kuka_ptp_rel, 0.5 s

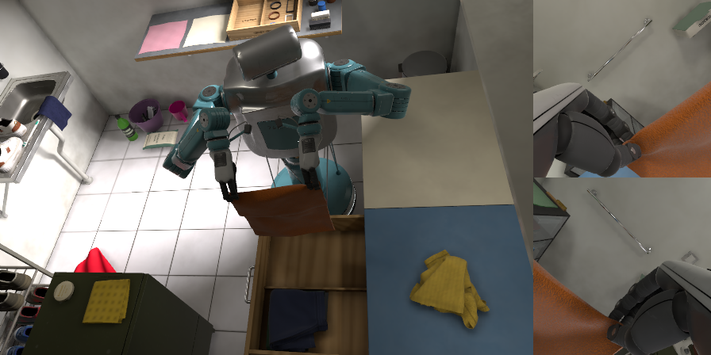R joints 105 21 -45 101 45 -114 52, 575 -126 1168, 25 0 -97, 97 -1 25, 1, tips 14 41 123, 20 56 125, 4 56 124. L joints 123 28 -70 99 64 -97 64, 577 100 1168, 25 0 -97, -97 2 -25, 0, tips 19 -41 123, 21 -57 125, 4 -56 125. Torso joints 205. Base. Camera 1227 186 2121, -58 -18 -79, 2 97 -24

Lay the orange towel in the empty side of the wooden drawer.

R: PTP_REL {A1 4.41, A2 -0.02, A3 -11.18, A4 -2.98, A5 4.52, A6 4.99, A7 8.92}
R: GRIP(0.0)
L: PTP_REL {A1 -3.65, A2 4.09, A3 -0.01, A4 -1.41, A5 0.55, A6 5.23, A7 -6.22}
L: GRIP(0.0)
SET_torso({t1 1.6})
